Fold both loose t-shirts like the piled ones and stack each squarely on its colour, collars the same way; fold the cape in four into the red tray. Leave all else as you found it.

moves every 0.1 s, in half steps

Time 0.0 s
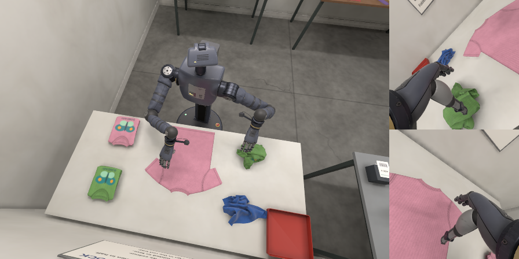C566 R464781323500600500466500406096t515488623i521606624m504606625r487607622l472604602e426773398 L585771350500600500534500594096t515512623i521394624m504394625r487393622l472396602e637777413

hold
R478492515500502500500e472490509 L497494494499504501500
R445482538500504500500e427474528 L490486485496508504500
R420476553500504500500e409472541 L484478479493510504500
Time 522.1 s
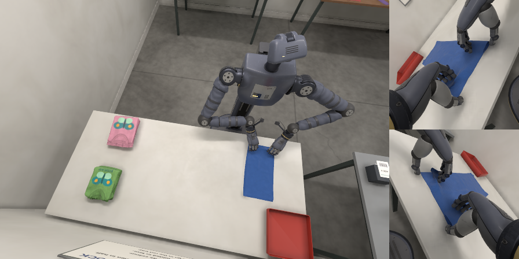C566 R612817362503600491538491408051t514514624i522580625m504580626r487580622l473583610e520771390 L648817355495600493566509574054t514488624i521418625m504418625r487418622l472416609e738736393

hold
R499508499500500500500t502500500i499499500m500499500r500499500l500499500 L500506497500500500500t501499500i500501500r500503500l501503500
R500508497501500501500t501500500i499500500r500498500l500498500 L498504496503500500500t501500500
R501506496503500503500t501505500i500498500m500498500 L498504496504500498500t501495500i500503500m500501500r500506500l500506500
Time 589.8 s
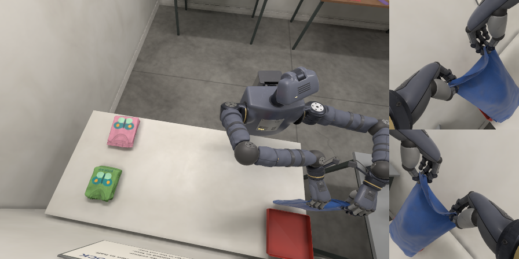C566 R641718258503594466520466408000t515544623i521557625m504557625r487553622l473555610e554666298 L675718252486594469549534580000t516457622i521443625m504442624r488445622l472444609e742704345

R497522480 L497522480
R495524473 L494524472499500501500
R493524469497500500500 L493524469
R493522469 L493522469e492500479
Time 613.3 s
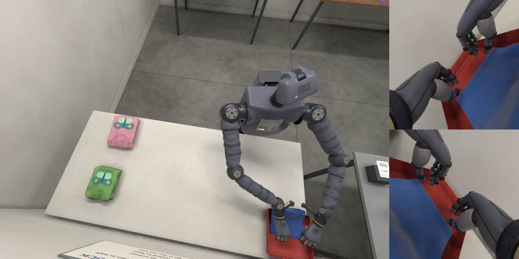C566 R634808216499592461532464412016t515531624i521563625m504562625r487563622l473564609e560749297 L665808211489592463558536573015t515468624i521438625m504438625r488437622l472436610e712749316

R500476503516492504500t500491500i500509500m500510500r500510500l500510500 L500476503514510491500t500509500i500491500m500491500r500491500l500491500
R502478504516490504500t500488500i500512500m500512500r500511500l500512500 L499478504514510491500t500512500i500488500m500488500r500489500l500489500
R502484504 L499486504i500488500
R500494503504498501500r500507500 Lt500508500r500492500l500492499
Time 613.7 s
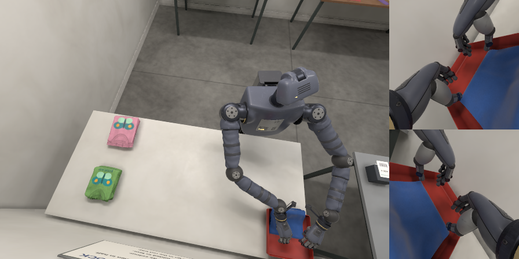C566 R634804217499595469537472412039t515520624i521574625m504574625r487574622l473576609e558745295 L665804212492595471564528572038t515479624i521426625m504426625r488427622l472425610e712744314

Rl500502500 Lr500497500
hold
L500500500
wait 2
L500498500
Re496500493 Le506498497
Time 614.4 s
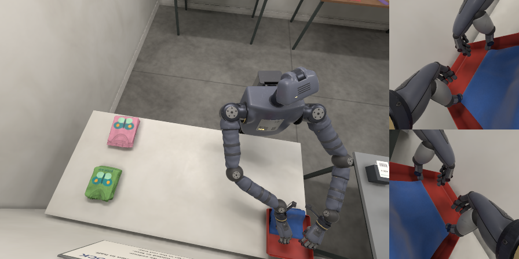C566 R634804217498595470537473411041t515518624i521575625m504575625r487576622l473577609e558745294 L665804212492595470564528572041t515481624i521425625m504425625r488425622l472422609e712744314

R500498500e494504492 Le508502497
R499498499e491512492 Le510508498
Re490514493 Le510512498
Re490518493 Le511516500
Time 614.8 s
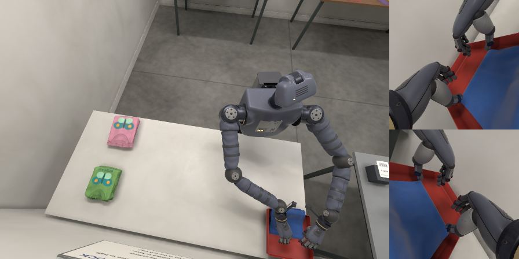C566 R634804217498595470537473411041t515518624i521575625m504575625r487576622l473577609e557747293 L665804212492595470564528572041t515481624i521425625m504425625r488425622l472422609e714746313

Re490518493 Le511518500
Re491520492 Le510520498
Re491520492 Le510520498
Re491520492 L500498500e508520500
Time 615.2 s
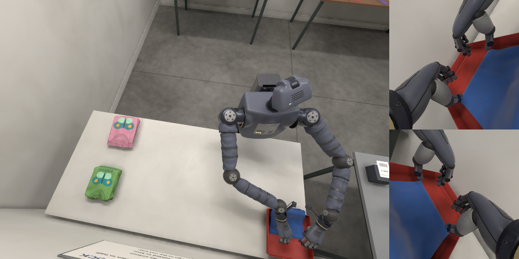C566 R634804217498595470537473411041t515518624i521575625m504575625r487576622l473577609e555751291 L665804212492595471564528572041t515481624i521425625m504425625r488425622l472422609e717750313

Re491520492 Le508520500
Re493522493 Le508522500
Re493522493 Le507524498
Re493520493 Le507524498
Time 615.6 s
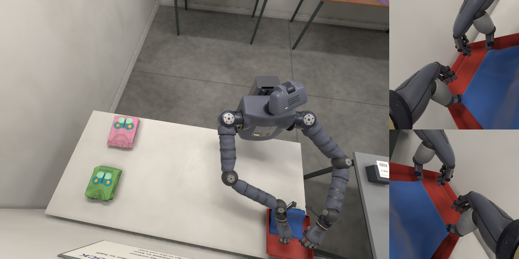C566 R634804217498595470537473411041t515518624i521575625m504575625r487576622l473577609e553756290 L665804212492595470564528572041t515481624i521425625m504425625r488425622l472422609e719755313

Re494520495 Le507524498
Re496518496 L499500501e504520498
Re496514496 Le504516498
R500502500e497512497 L500500500e501512499
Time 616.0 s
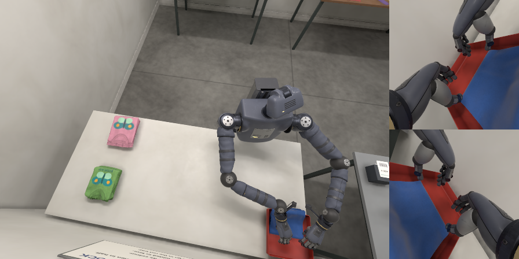C566 R634804217498595470537473411041t515518624i521575625m504575625r487576622l473577609e552759289 L665804212492595470564528572041t515481624i521425625m504425625r488425622l472422609e720759313

Re499510499 Le501510499
L500500500
hold
hold
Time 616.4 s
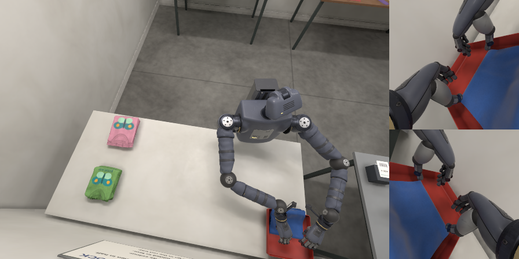C566 R634804217498595470537473411041t515518624i521575625m504575625r487576622l473577609e552761288 L665804212492595470564528572041t515481624i521425625m504425625r488425622l472422609e720760313

hold
R500504500506500500500 L499502499507502498500
R499504499513500498500l500501500 L498504496514502497500r500499500
R498504496516500498500 L498506496515500495500
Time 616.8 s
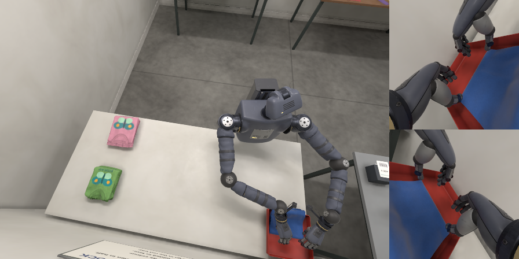C566 R634805217499597474537476410041t515518624i521575625m504575625r487576622l473577609e553760288 L665805212492597475565524573041t515481624i521425625m504425625r488424622l472422609e719760312

R498506496517500499500 L497508497515500495500
R500508497517500499500 L500506497515500495500
R499508499516500498500m500501500 L500506497515500495500t500501500i500499500m500499500
R499508499514500500500 L500510497515500495500
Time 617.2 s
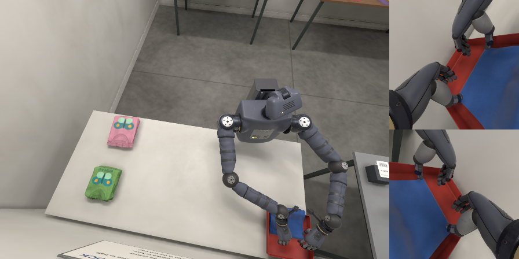C566 R634806217500599486537487408042t515518624i521575625m504575625r487576622l473578609e555760288 L665806211496599487565513575041t515482624i521425625m504425625r487424622l472422609e715758308

R499510499514500500500 L498510496515500495500
R500510497516500498500e516492498 L498510496515500495500
R500512497516502498500t500499500i500501500r500501500e520488497 L500510497515500495500l501499500
R498510496516502498500e521488498 L499512499515500495500
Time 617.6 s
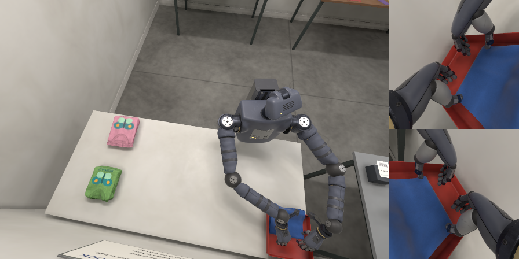C566 R633809216500600498537498407042t515518624i521576625m504576625r487576622l473578609e559758288 L665809211499600499566502575043t515482624i521424625m504424625r487424622l472422609e709758303

R499512499516500498500e520490499 L499512499515500495500
R500512500511500500500e516490501 L499514499511500497500
R499514499508500500500e511496502 L499514499507500498500
R501514499e513502501 L500514500506500500500
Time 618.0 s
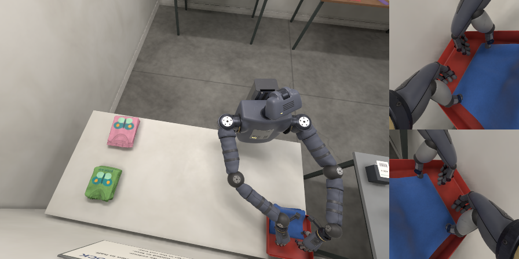C566 R633812216501600507536506407043t515518624i521576625m504576625r487577622l473578609e562756288 L665812211501600507565494575043t515482624i521424625m504424625r487424622l473421609e704757300

R500518500504500498500 L500516500506500500500
R499520499507500498500 L500518500507498498500
R499518499507500498500 L499518499
R500510500 L499512499503500500500
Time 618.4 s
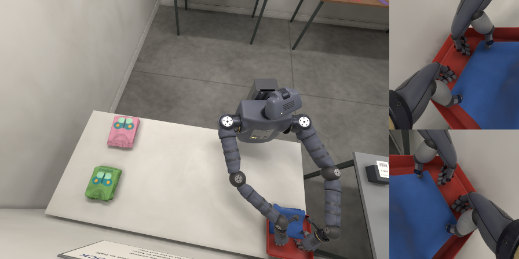C566 R633816216502599512537510408043t515518624i521576625m504576625r487577622l473578609e565758289 L665815211502599512565490575043t515482624i521424625m504424625r487424622l473421609e701758298

hold
hold
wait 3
R500502500t500503500i500499500r500499500 L501502501t500499500i500501500m500501500r500501500l500501500
R499502501t501508499i500497500m500498500r500498500l500499500 Lm500499500r500502500l500502500
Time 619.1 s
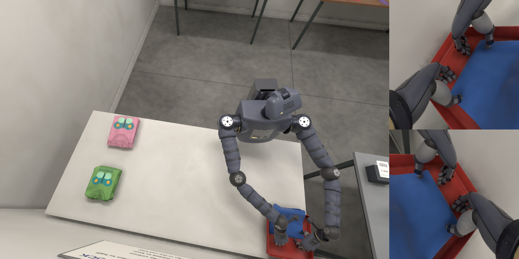C566 R633816216502599512537510407042t515519624i521576625m504576625r487577622l473578609e565758289 L665816211502599512565490575042t515482624i521425625m504424625r488424622l473422609e700759298

R500502503t501512498i500494499m500497499 L501504501t500495499i500503499m500501500
R500504503m500497500r500497500l500497500 L503504503t501490499i500505499m500502500r500503500l500503500
R500502503t500510498i500494499m500496499 L503504503501500499500t501487498i500507499m500503500
R499502504t500504500i500497500m500497500r500496500l500496500 L503504503t500492499i500504500m500503500r500503500l500504500
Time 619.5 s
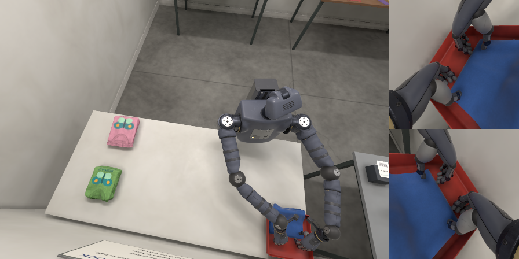C566 R633816217502599512537510407024t516531622i521569624m504572624r487573622l473575609e564758289 L665816211502599512565490575028t516472623i521430624m504426624r488427622l473425609e701759298

Rt500505499i500496500m500497500r500494500l500494500 L503502503t500492499i500505500m500504500r500505500l500506500
R497500503503500500500t500501500m500498500r500493500l500493500 L504502504t500497500m500504500r500506500l500506500
Rt500504499i500496500m500497500 L504502504503500500500t500495499i500505499m500504500r500505500l500505500
R497502503t500501500i500498500r500496500l500496500 L503502503t500494498i500505499m500505500r500505500l500504500
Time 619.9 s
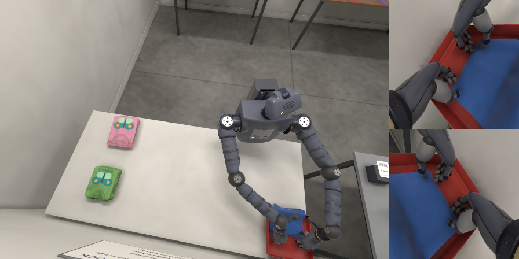C566 R633816218502599513537511408017t516534622i521565624m504568624r487566622l472568609e564759289 L666816212502599513565489575018t516466622i521435624m504431624r488433622l473431609e701759299

R499502504t500504499i500497499m500497500 L501502501t500494498i500505499l500504500
R499500504t500501501i500499500r500498500l500498500 L502502504t500495499m500503500r500503500
Rt500505499i500497499m500497500r500498500l500498500 Lt500497500i500503500m500502500r500502500l500503500
R497500503i500497500l500498500 L503500503t500497500m500502500r500502500
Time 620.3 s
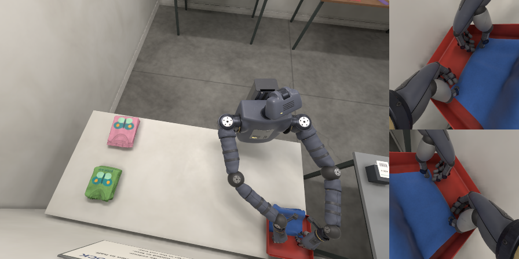C566 R633816218502599513537511408011t516537622i521563624m504565624r487564622l472566609e563759289 L666816213502599513565488575008t516461621i521439624m504435624r488437622l473435609e702759299

R499500504t500505499i500496500m500497500r500498500l500497500 L503500503i500503500m500502500r500503500l500503500
R499500504r500498500 L503500503t500497499m500502500r500503500
R499500504t500503500i499497500m500498500r500497500l500498500 L502500504i500503499m500502500r500503500l500503500
Rt500503499i499497499m500497500r500497500l500498500 L503500503t500497499m500502500
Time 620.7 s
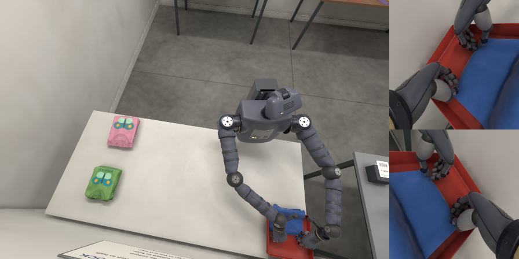C566 R632816219502599513537511408004t516542621i521559624m504563624r487561622l472563609e561759288 L667816213502599514565488575003t516458620i521442623m504438624r488440622l473438609e703759300

R499500504r500497500l500498500 L503500503t500498500
R499500504t500503499i500497499m500497500l500497500 L503500503m500501500r500501500
R497500503t500502500 L502500504501500499500i499502500m500501500r500501500l500501500
R497500503r500499500 L503500503t500499500m500502500
